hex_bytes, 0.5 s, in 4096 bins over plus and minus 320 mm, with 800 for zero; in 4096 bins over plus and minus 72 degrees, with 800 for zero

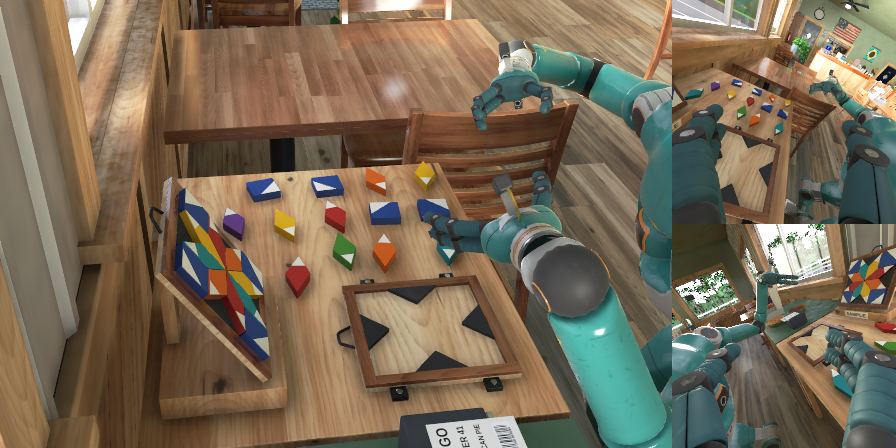R 315 565 1224, -23 7 -97, -91 33 24, 94, tips 0 -58 146, 12 53 147, -12 53 147. L 197 503 819, -16 21 96, 91 -35 23, 126, tips 0 75 145, 12 -74 147, -12 -74 147. Base. Camera 801, 0 55 84, 100 -1 0

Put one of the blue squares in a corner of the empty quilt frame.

763A038E077F6F7ADC7378008518008007D07FF8007D07FF800800800800800800000800800800800800800800800800800800800
